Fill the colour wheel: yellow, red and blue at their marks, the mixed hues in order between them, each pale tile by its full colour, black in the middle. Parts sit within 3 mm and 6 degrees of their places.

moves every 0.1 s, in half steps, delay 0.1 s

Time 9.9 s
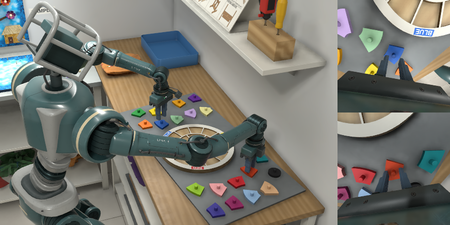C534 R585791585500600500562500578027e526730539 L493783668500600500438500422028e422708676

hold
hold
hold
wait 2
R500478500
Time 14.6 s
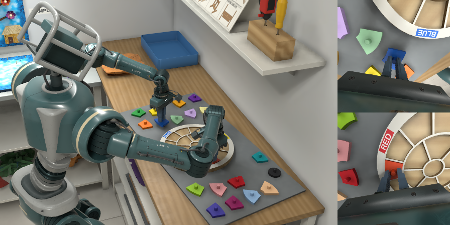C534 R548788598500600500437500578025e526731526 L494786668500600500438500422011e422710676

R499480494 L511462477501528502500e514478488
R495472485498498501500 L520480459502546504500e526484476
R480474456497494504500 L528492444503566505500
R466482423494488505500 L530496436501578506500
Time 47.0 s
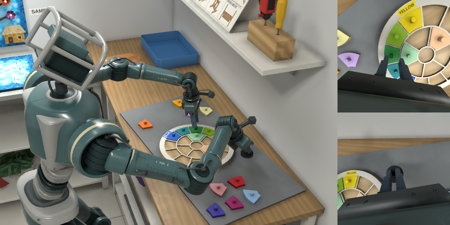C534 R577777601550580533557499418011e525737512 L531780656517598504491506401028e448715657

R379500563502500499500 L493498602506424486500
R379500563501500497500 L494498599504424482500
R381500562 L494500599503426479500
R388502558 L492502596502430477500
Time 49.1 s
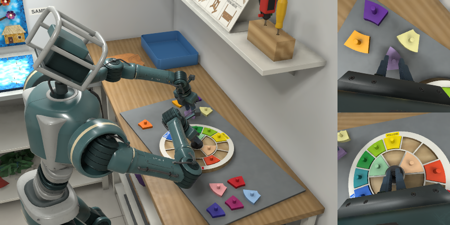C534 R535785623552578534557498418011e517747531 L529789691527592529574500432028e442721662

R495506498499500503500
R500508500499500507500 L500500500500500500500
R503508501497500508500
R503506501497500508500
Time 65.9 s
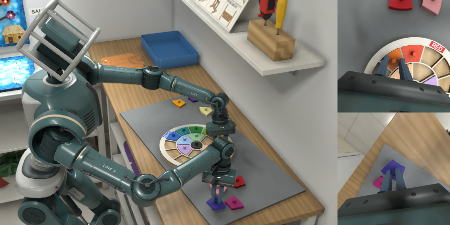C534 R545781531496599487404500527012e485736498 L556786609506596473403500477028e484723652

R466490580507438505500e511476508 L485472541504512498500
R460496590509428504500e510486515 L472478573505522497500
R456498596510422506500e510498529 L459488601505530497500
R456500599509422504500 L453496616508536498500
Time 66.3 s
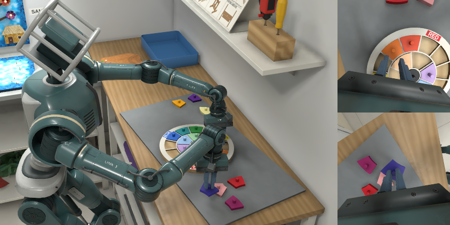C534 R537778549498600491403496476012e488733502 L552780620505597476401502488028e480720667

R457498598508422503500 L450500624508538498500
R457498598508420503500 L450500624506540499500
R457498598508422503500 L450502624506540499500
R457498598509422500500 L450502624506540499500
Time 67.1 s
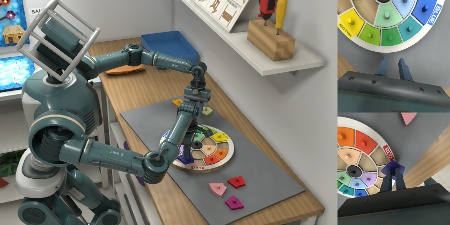C534 R519777592500600502487502401012e491732525 L530780674496599484411504545028e458717697

R458502595506422495500 L451502621504540500500
R458502595506422495500 L451502621504540500500
R463504590506428495500 L455504615504536503500
R466508580505436493500 L461506600504532503500
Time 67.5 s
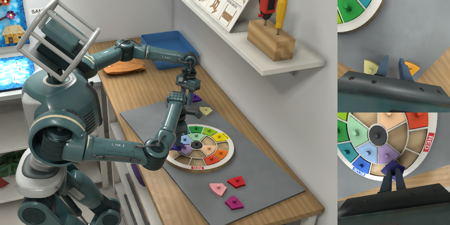C534 R510778613502600507543505410012e489730540 L519780700492599489428502569028e449717703

R476512555504456496500 L473510567503522501500
R487514527503476496500 L485510537501512502500
R496514509 L494510514
R501510502 L499508503
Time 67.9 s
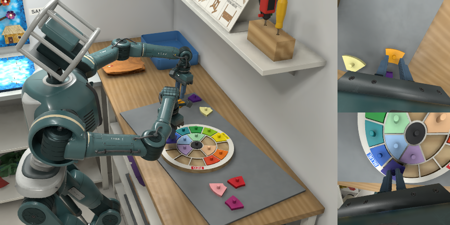C534 R506780623503599510567505426012e488730546 L514782713489599491438500579028e447717704

hold
R500502500
hold
hold
R497506499 L501506497
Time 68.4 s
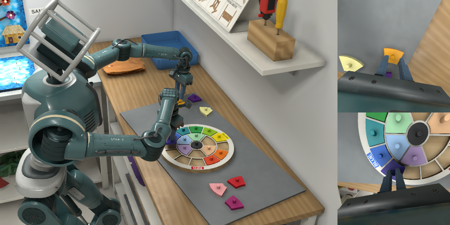C534 R506781623503599510567505426012e487730546 L514783713489599491438500579028e448717704

R495514498 L501512497
R496518497 L499520498500502500500
R497518499 L499524498
R500514500 L499522498
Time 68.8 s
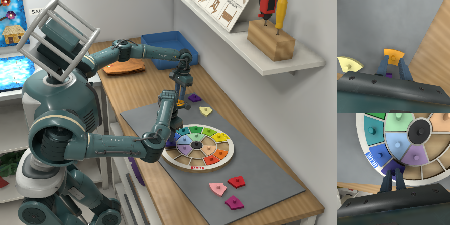C534 R505784623503599510567505426012e487732545 L514786713489599491439500579028e448718703

R502512499 L500518500
R504506500 L502512499
R506504499 L500508500500500500472
R503504501500500496500
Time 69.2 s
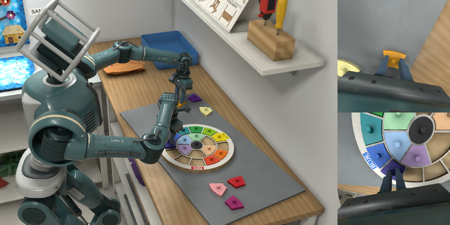C534 R506786623503600510567505426012e487733545 L514790712489599491439500579028e448720703

R500508500500500491500
R500510500501500488500
R500508500500500491500
R500504500499500494500
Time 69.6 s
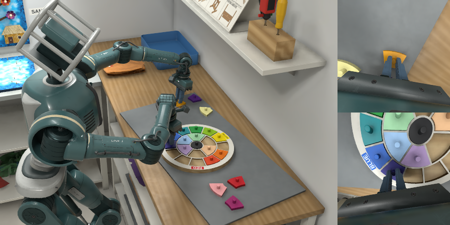C534 R506788623509599510567501426012e487733545 L514790712489599491439500579011e448720703

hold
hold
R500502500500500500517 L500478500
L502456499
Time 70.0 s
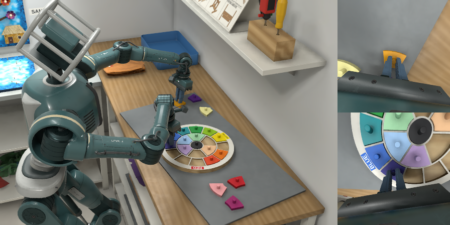C534 R506788623511599509567500426012e487733545 L514790712489599491439500579011e448719703

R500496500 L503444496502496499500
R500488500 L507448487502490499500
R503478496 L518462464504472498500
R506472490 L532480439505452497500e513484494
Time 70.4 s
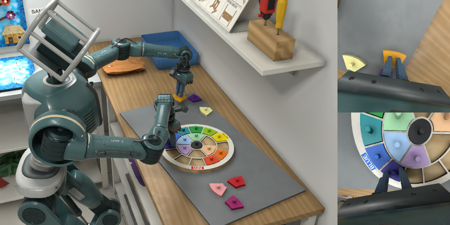C534 R506786623511599509567500426029e487732544 L515779711490599492434499575012e447716704

R521474471 L544490415507434496500e522488487
R536480451500498500500 L552496400506422495500
R550490430 L556500393504416494500
R558498419500498500500 L556500393502416495500
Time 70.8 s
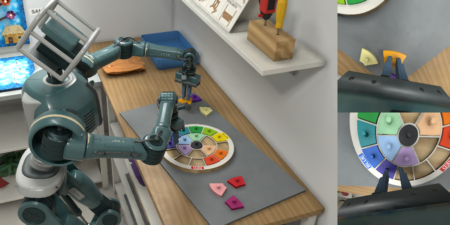C534 R510782617511599509568500426029e489730539 L524777695496600494409498541011e452714701

R561500413501498502500e508502427 L556498393501414493500
R563500412501498502500e503504431 L556498393501414493500
R563500412500498500500 L554498394498414492500
R562500415 L554498394496414491500
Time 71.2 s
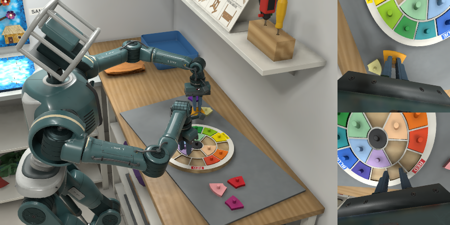C534 R525781596510599510569500427029e491730520 L537777669505600496404503471011e464715691

R562500415500498500500 L554500394494414492500
R561500413 L554502394494414492500
R561500413500498500500 L555502396491416491500
R561500416 L555500396490418489500
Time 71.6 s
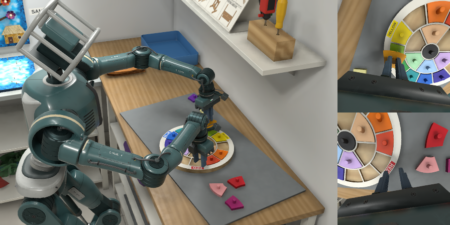C534 R536781579510599510570500428029e491729511 L548777648512599497435506425011e473716680

R559504421500498500500 L550502403488422490500
R551506432 L544506415489432492500
R535510453 L529512443492452493500
R519510475499498498500 L515514468496474496500
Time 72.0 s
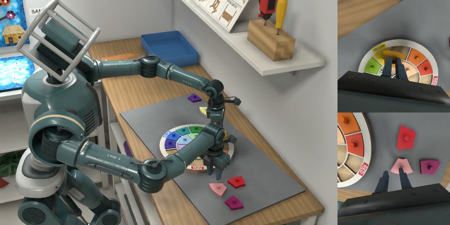C534 R549782561509599510571501429029e490728504 L560778626520598499490501400011e483718660

R506510490 L506512490497490499500
R501508497 L502508499
L500504500
L500502500
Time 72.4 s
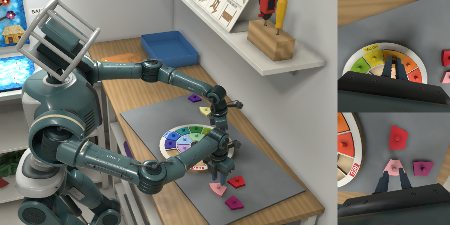C534 R551784559510599510571500430029e489728504 L561780623521598499498500400011e483719658

hold
hold
R501506502 L500506500
R503512501 L501514502
R502520499500502500500 L501520502
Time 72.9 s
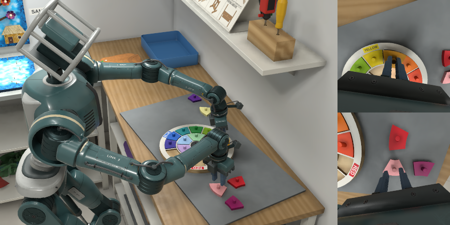C534 R551785559510599510571500430029e489728504 L561780623521598499498500400011e483719658

R502522499 L502520499
R502522499 L500516500
R500520500 L498512501
R500514500 L496506502
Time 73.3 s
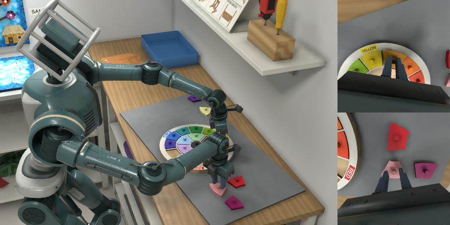C534 R551789558510599510571500429029e489730505 L561785624521598500498500400011e483721657

R500506500500500500472 L496504500
L497504499500500504500
L500508500500500509500
L500510500501500511500
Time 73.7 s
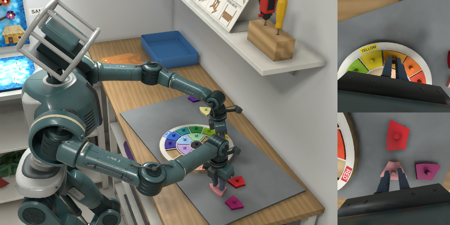C534 R551791558510599510571500429013e489731505 L561786624520598499498500400011e483722655

L500510500501500511500
hold
hold
L499502498
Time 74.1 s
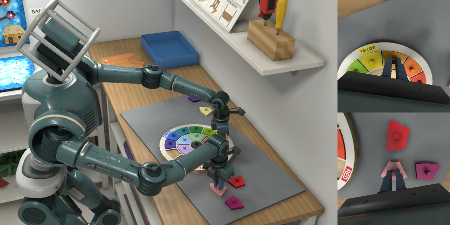C534 R551791558510599510571500429011e489731505 L561787624514599500498500400011e484722651

hold
R500496500 L499502498500500500517
R500478500
R500458500
R499446503500498500500 L501494502
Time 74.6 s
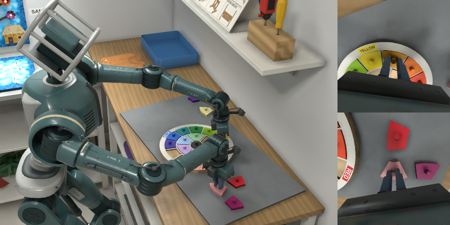C534 R551788558510599510571500429011e489729504 L561787624514599500498500400027e484722651

R495450507498494501500 L501488502
R490464525498484501500 L500478504
R483480547496474502500 L496472515
R478490563495464503500 L491472549500502500500
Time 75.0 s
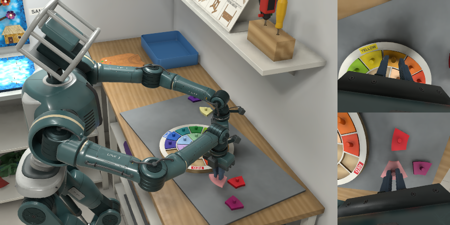C534 R550779562509599510576500436011e491725507 L561784624514599500498500400028e484720654

R473496572494458501500 L486478583500504500500
R471500575496454500500 L479490614498504501500
R470500578496454502500 L474498632498504501500
R472498577497454504500 L474500639500504500500
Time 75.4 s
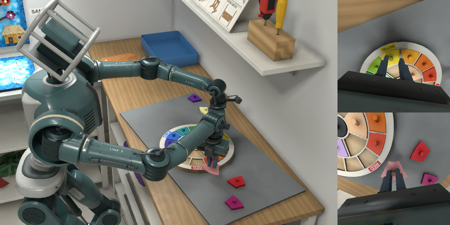C534 R545778576505600508591499459011e492724516 L558780640514599499496500400028e480719667

R472498577497454504500 L473500641500506500500
R472500577498454501500 L473500641500506500500
R472500577498456501500 L474502639500506500500
R473502572499458503500 L475504629
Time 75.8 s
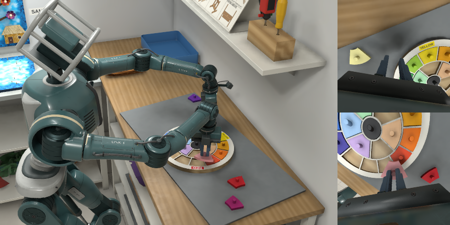C534 R539778593500600507600500493011e492723530 L552780671514599498492500400028e470719684

R478506563499462503500 L479506614503504501500
R485512541501474502500 L486508579
R493514521500488500500 L492510542
R497514508500496500500 L496510515500500500500
